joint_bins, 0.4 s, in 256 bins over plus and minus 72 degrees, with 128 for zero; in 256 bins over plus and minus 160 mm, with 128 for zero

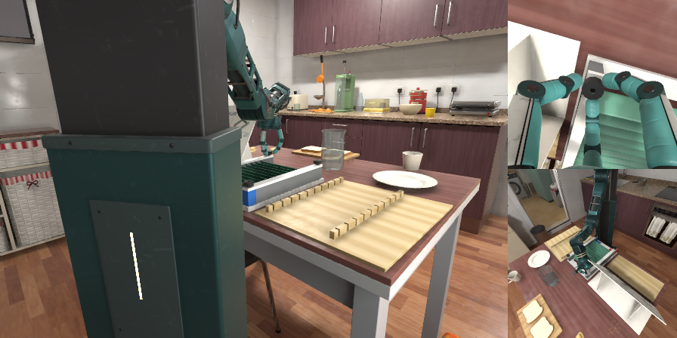R joints 6 46 58 32 -74 130, 672 3 89, 6 3 -100, -72 -69 -6, 30, tips 0 -23 153, 20 11 153, -21 12 153. Torso joints 648. Base. Camera -450 -238 322, 93 25 -26, 26 -97 -2

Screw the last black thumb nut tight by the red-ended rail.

128 128 128 129 127 126 15 128 129 127 123 125 126 131 127 126 128 128 128 128
